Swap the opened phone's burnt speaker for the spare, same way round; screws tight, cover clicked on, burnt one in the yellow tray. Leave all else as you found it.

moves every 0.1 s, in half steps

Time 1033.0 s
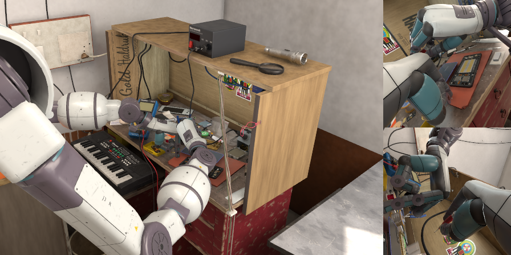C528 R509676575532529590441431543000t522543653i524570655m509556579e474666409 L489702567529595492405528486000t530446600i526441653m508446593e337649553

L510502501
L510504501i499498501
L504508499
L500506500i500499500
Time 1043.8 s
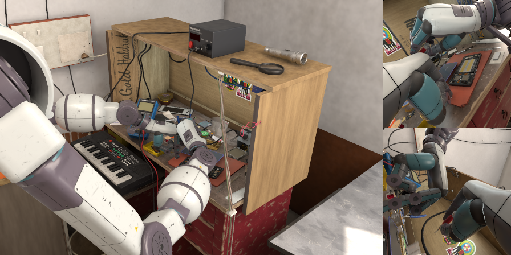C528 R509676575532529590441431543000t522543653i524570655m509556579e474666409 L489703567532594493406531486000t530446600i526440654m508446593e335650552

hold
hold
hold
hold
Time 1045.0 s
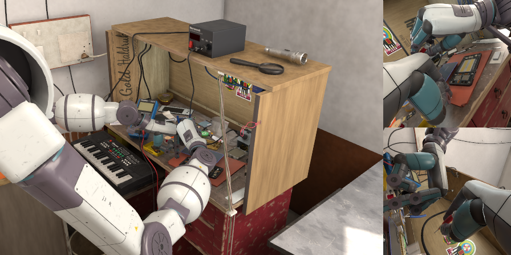C528 R509676575532529590441431543000t522543653i524570655m509556579e474666409 L489703567532594493406531486000t530446600i526440654m508446593e335649552

Li500501500
hold
hold
hold
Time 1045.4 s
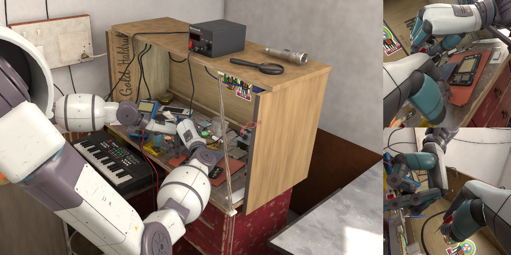C528 R509676575532529590441431543000t522543653i524570655m509556579e474666409 L489703567532594493406531486000t530446600i526441654m508446593e335649552

hold
L499498498
hold
hold
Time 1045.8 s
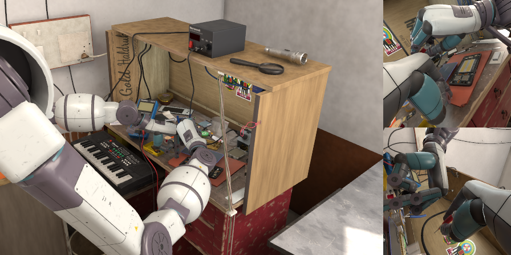C528 R509676575532529590441431543000t522543653i524570655m509556579e474666409 L488703567532594493406531486000t530446600i526441653m508446593e335649552

hold
hold
hold
hold
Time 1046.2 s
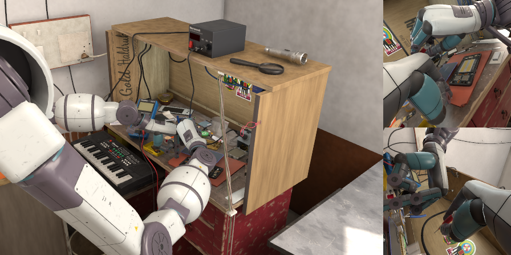C528 R509676575532529590441431543000t522543653i524570655m509556579e474666409 L488703567532594493406531486000t530446600i526441653m508446593e335649552

hold
L498500501
hold
hold
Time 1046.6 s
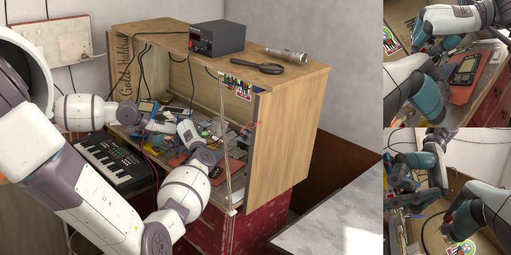C528 R509676575532529590441431543000t522543653i524570655m509556579e474666409 L488703567532594493406531486000t530446600i526441653m508446593e335649552

hold
hold
hold
L499500498
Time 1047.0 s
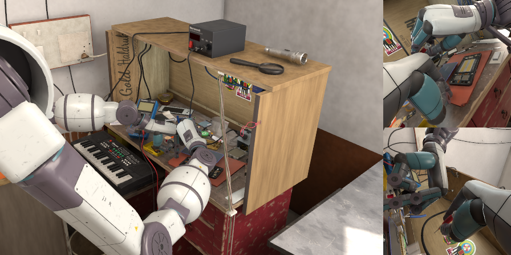C528 R509676575532529590441431543000t522543653i524570655m509556579e474666409 L488703567532594493406531486000t530446600i526441653m508446593e335649552

hold
hold
hold
hold
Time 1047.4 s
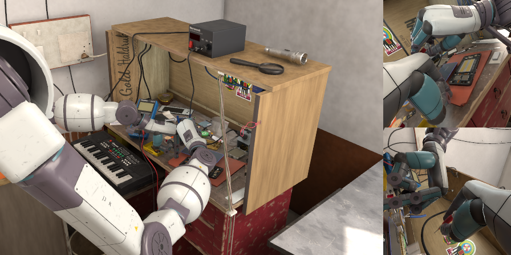C528 R509676575532529590441431543000t522543653i524570655m509556579e474666409 L488703567532594493406531486000t530446600i526441654m508446593e334649552

hold
hold
hold
L498500501
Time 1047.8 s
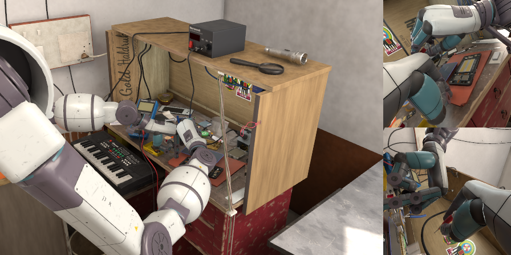C528 R509676575532529590441431543000t522543653i524570655m509556579e474666409 L488703567532594493406531486000t530446600i526441654m508446593e334649552

hold
hold
hold
hold
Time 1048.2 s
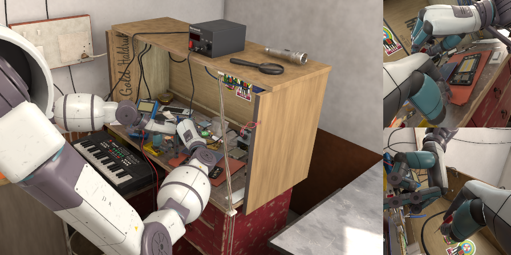C528 R509676575532529590441431543000t522543653i524570655m509556579e474666409 L488703567532594493406531486000t530446600i526441654m508446593e334649552

L500496500
L501494502
L506490501
L508490502
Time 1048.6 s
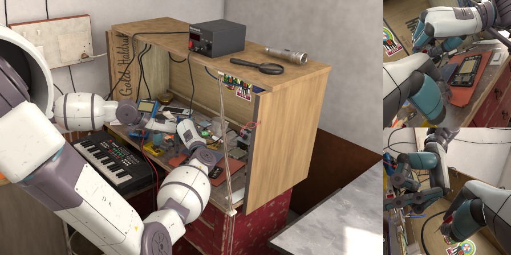C528 R509676575532529590441431543000t522543653i524570655m509556579e474666409 L489701567532594493406531486000t530446600i526441654m508446593e335649552

L507492500
hold
hold
hold
